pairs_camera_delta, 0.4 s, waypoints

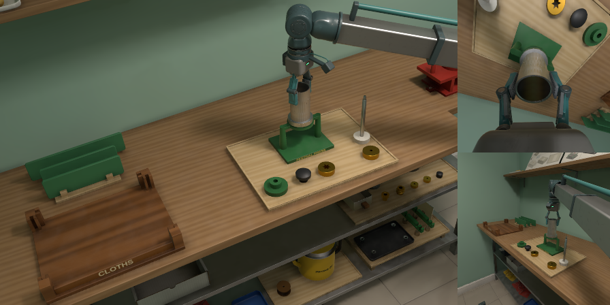R 205 -167 1493, 10 77 63, -63 54 -56, 57. Camera 1035, -10 -77 -63

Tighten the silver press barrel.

position x=-1 y=+0 z=+1 rotation rx=+5.7 ry=+43.3 rz=+35.8 grip=-13
